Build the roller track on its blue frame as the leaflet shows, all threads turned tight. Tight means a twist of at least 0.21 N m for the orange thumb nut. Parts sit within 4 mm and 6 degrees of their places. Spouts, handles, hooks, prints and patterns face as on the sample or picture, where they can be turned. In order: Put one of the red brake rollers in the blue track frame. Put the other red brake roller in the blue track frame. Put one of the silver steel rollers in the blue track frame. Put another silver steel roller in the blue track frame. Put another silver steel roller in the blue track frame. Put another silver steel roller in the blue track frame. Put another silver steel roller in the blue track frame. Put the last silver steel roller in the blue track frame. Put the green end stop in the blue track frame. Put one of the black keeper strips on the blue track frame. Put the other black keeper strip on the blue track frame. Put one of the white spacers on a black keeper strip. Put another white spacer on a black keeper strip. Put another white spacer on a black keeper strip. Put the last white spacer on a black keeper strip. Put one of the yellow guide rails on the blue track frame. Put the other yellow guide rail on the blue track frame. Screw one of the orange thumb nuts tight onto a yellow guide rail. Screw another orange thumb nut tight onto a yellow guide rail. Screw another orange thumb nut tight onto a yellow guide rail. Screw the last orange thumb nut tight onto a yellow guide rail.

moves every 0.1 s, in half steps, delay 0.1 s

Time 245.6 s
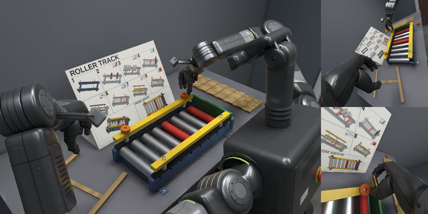C534 R529641488500600500475500597041t510522623i523578625m507578626r490541566l479539559e605588501 L458602366501598517493517402038t515480624i524427625m506427625r490460566l478461559e479619294

R465498488t507490501e465492488
R465498508t509496501e474498492
R471498522t510501501
R486498533t508506501 L504496502
R502498538t506510500
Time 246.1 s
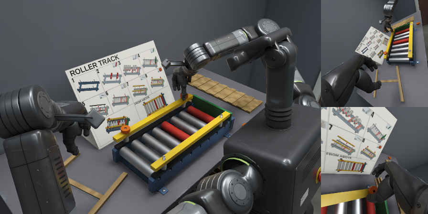C534 R522641486500600500474500597061t513502624i523578625m507578626r490541566l479539559e599587499 L458602365501598517494517402038t515480624i524427625m506427625r490460566l478461559e479618294

R518498535t502513500
R533500526t497514500
R539500510t494511500
R543500492t492504500
R533500476t490498500
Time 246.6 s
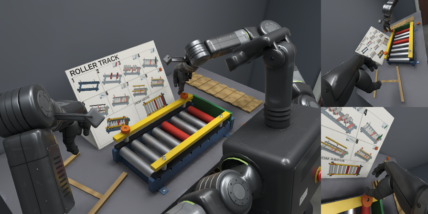C534 R525641492500600500475500597043t525520624i523578625m507578626r490541566l479539559e604589501 L458602366501598517493517402038t515480624i524427625m506427625r490460566l478461559e479618294

R520500463t489493500
R502500460t491488501
R486500461t496485501
R484500463t501485501e469486486
R492502461t506489501
